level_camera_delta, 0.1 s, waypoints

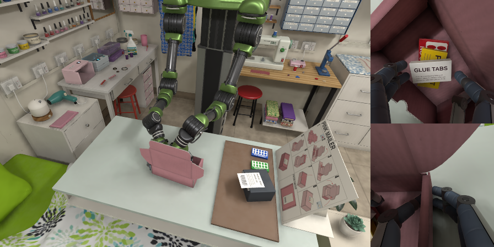R -143 823 670, -22 70 -68, -95 0 31, 6, tips 0 -16 144, 12 7 147, -12 7 145. L -18 801 664, 0 100 0, -90 0 -44, 83, tips 0 51 146, 12 -50 147, -12 -49 147. Base. Camera 1156, 1 63 78, 100 -2 0

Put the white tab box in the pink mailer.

R500503499500499500494t500505499i500495497m500498499 L499461500500500500501t500500500i500500500m500500500 B500500500
